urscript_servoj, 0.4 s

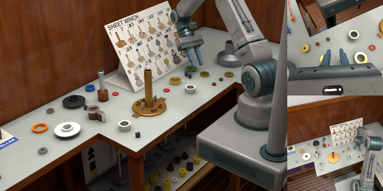R joints 23 40 -1 92 -1 87 -2, 440 -170 76, -59 24 -77, 37 93 1, 27. Torso joints 492. Base. Camera -462 1132 806, 60 -64 -49, -74 -67 -4
servoj([0.4064, 0.7061, -0.0090, 1.6092, -0.0108, 1.5173, -0.0353])
rq_move(192)
set_torso([0.492])
set_base([0.000, 0.000, 0.0000])

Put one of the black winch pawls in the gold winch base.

servoj([0.3479, 0.7678, 0.0209, 1.5539, -0.0901, 1.5093, -0.0948])
set_base([0.000, 0.000, -0.0002])
